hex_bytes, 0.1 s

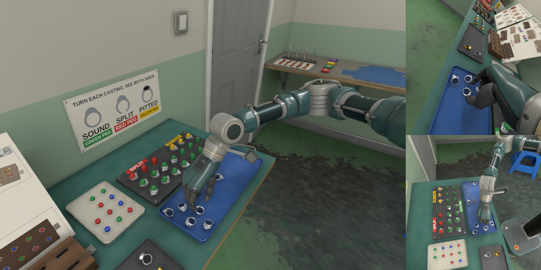R -1 502 421, 1 100 0, -74 0 -67, 18, tips 15 24 125, 15 70 126, 6 43 74, -9 40 66, -21 39 59. Base. Camera 550, 1 55 84, 100 -1 0

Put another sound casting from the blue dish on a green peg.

7FE8048497FF800770CF5800800800800800800800800800800800800800800800800800800
